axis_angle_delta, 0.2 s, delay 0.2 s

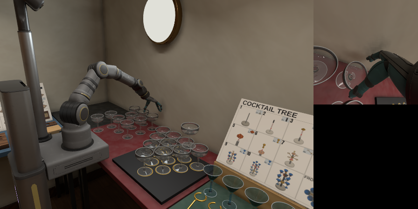R 622 124 954, 0 0 -100, 90 -43 0, 81, tips 13 -16 100, 17 92 103, 3 95 102. Base. Camera -242 -945 1447, 61 73 -31, 77 -64 2

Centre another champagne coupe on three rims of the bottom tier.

position: 0.0 0.0 -2.1; thumb: 0.0 0.0 0.0; index: 0.0 0.3 -0.2; middle: 0.0 0.0 0.0
base: 0.0 0.0 0.0
